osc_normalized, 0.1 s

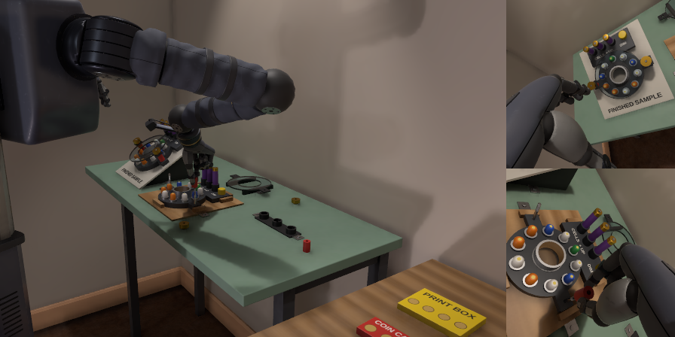R 460 -99 100, -1 0 -100, 97 26 -1, 5, tips 15 32 124, 16 59 125, 7 45 63, -10 42 56, -22 41 51. L 461 315 273, 1 0 -100, -99 17 -1, 96, tips 15 12 123, 21 -106 124, 4 -106 125, -13 -107 122, -28 -104 102. Base. Camera -576 -920 526, 82 49 -29, 52 -86 1

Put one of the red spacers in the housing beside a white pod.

[-0.001, -0.001, -0.011, 0.000, 0.000, 0.000, 1.00, 0.000, 0.000, 0.000, 0.000, 0.000, 0.000, 0.000, 0.000, 0.000, 0.000, 0.000, 0.000, 0.000, 0.000, 0.000, 0.000, 0.000, 0.000, 0.000, 0.000, 0.000, -1.00, 0.000, 0.000, 0.000, 0.000, 0.000, 0.000, 0.000, 0.000, 0.000, 0.000, 0.000, 0.000, 0.000, 0.000, 0.000, 0.000, 0.000, 0.000]
